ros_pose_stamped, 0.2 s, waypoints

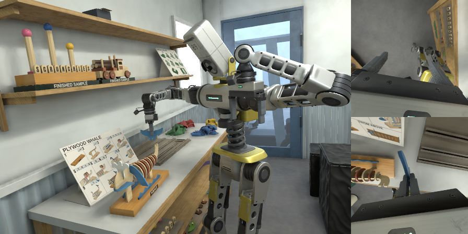R 288 -374 224, 0 1 -100, -53 -85 0, 5. L 248 328 390, 0 0 -100, 0 -100 0, 110. Base. Camera 845 876 553, -50 -85 -18, -85 52 -9
right_pose: {position: {x: 0.2878, y: -0.3737, z: 0.2237}, orientation: {x: -0.961, y: 0.276, z: 0.003, w: 0.003}}
right_gripper: {position: 0.0054}
left_pose: {position: {x: 0.2482, y: 0.3276, z: 0.3900}, orientation: {x: 1.000, y: 0.000, z: 0.000, w: 0.000}}
left_gripper: {position: 0.1100}
base: {forward: 0.0000, left: 0.0000, turn_left: 0.000}

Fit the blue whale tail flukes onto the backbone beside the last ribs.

right_pose: {position: {x: 0.3031, y: -0.3267, z: 0.2394}, orientation: {x: -0.937, y: 0.348, z: 0.003, w: 0.002}}
right_gripper: {position: 0.0000}
left_pose: {position: {x: 0.2483, y: 0.3277, z: 0.3900}, orientation: {x: 1.000, y: 0.000, z: 0.000, w: 0.001}}
